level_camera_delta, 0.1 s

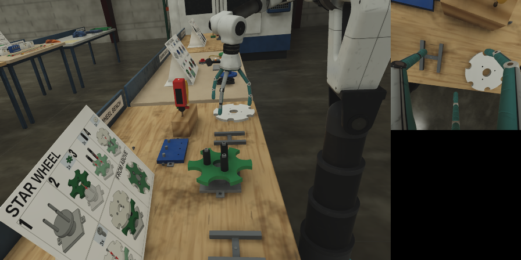R 95 404 1001, -9 100 3, 42 1 91, 164, tips 0 -88 199, 76 44 199, -77 44 200. Base. Camera 515, -4 45 89, 100 9 0

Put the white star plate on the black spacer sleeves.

R522506576500490495501t500500500i500500500m500500500 B500500500
